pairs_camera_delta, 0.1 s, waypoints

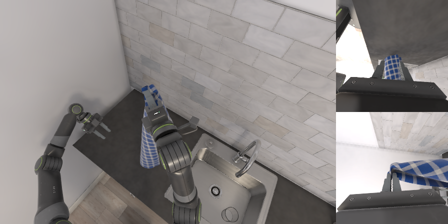R -62 -52 539, -39 -77 50, 14 49 86, 4. L -360 125 1001, 60 66 45, 41 -74 53, 40. Camera 1267, 6 -56 -83

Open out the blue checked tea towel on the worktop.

R: position x=-7 y=+11 z=-6 rotation rx=-2.6 ry=-2.3 rz=-0.9 grip=+2 | L: position x=-1 y=+0 z=+1 rotation rx=+0.1 ry=-0.1 rz=-0.5
